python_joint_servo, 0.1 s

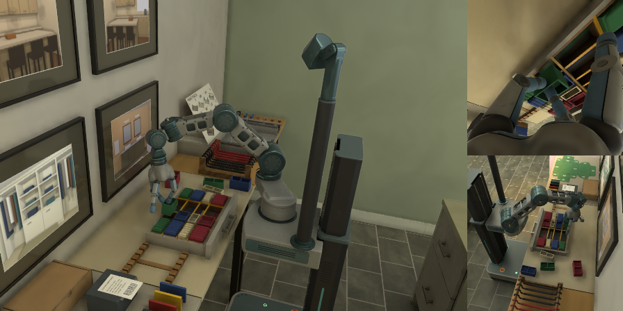R joints 63 -84 42 73 -23 72 -138, 517 66 901, -19 6 -98, -98 -2 18, 1, tips 0 -10 157, 115 0 146, 0 10 158, -115 0 146. Torso joints 564. Base. Camera -83 1344 1749, 22 -88 -41, -96 -28 7
arm.servo_j([1.094, -1.462, 0.739, 1.276, -0.410, 1.254, -2.408])
arm.gripper.move(0.001)
arm.move_thumb(0.000, -0.010, 0.157)
arm.move_index(0.115, 0.000, 0.146)
arm.move_middle(0.000, 0.010, 0.158)
arm.move_ring(-0.115, 0.000, 0.146)
torso.move(0.564)
base.move(0.000, 0.000, 0.000)

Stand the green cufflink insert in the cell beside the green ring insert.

arm.servo_j([1.015, -1.359, 0.781, 1.260, -0.494, 1.284, -2.358])
arm.gripper.move(0.000)
arm.move_thumb(0.000, -0.008, 0.156)
arm.move_index(0.115, 0.000, 0.145)
arm.move_middle(0.000, 0.006, 0.156)
arm.move_ring(-0.115, 0.000, 0.145)
